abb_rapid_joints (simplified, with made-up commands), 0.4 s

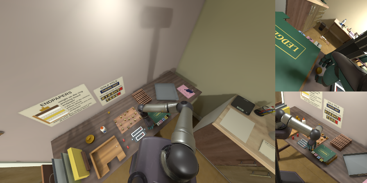R joints 15 109 59 91 88 -93 29, 344 123 24, 0 0 -100, -60 -80 0, 36, tips 15 21 125, 21 72 126, 4 73 126, -13 73 121, -28 75 109. Torso joints 896. Base. Camera 16 171 975, 60 14 -79, 22 -97 0
MoveAbsJ [14.8,108.7,59.4,90.5,87.8,-93.3,29.0], v10, fine, tool0;
g_MoveTo 36.4;
Set_thumb [15.1,21.3,124.7];
Set_index [21.1,72.5,125.6];
Set_middle [3.6,72.9,125.6];
Set_ring [-12.6,73.2,121.5];
Set_little [-27.9,74.7,108.9];
Set_torso [896.1];
Set_base [0.0,0.0,0.0];

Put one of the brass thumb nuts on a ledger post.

MoveAbsJ [14.5,109.2,58.9,89.8,87.4,-92.7,28.7], v20, fine, tool0;
g_MoveTo 34.8;
Set_thumb [15.1,24.2,124.7];
Set_index [21.1,69.5,125.6];
Set_middle [3.7,70.0,125.6];
Set_ring [-12.6,70.7,121.5];
Set_little [-27.9,71.8,108.9];
Set_base [0.0,0.1,0.0];
